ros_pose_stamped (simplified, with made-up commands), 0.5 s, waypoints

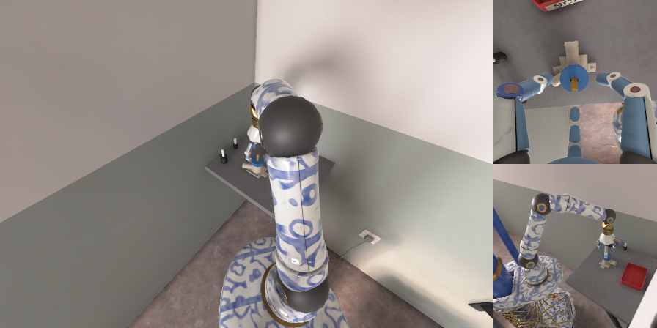R 529 -25 911, 1 0 -100, -100 -5 -1, 76, tips 0 -46 147, 39 23 147, -39 23 147. Base. Head -12 48. Camera 17 135 1437, 65 -14 -74, -21 -98 0
pose: {position: {x: 0.5288, y: -0.0255, z: 0.9115}, orientation: {x: -0.725, y: 0.689, z: -0.003, w: 0.001}}
gripper: {position: 0.0755}
thumb: {thumb_x: 0.0000, thumb_y: -0.0462, thumb_z: 0.1468}
index: {index_x: 0.0394, index_y: 0.0229, index_z: 0.1468}
middle: {middle_x: -0.0394, middle_y: 0.0228, middle_z: 0.1468}
base: {forward: 0.0000, left: 0.0000, turn_left: 0.000}
head: {pan: -0.211, tilt: 0.838}

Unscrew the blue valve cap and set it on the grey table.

pose: {position: {x: 0.5309, y: -0.0266, z: 0.8715}, orientation: {x: -0.674, y: 0.739, z: -0.002, w: 0.000}}
gripper: {position: 0.0764}
thumb: {thumb_x: 0.0000, thumb_y: -0.0461, thumb_z: 0.1464}
index: {index_x: 0.0396, index_y: 0.0232, index_z: 0.1468}
middle: {middle_x: -0.0397, middle_y: 0.0231, middle_z: 0.1468}
base: {forward: 0.0000, left: -0.0001, turn_left: 0.000}
head: {pan: -0.211, tilt: 0.835}
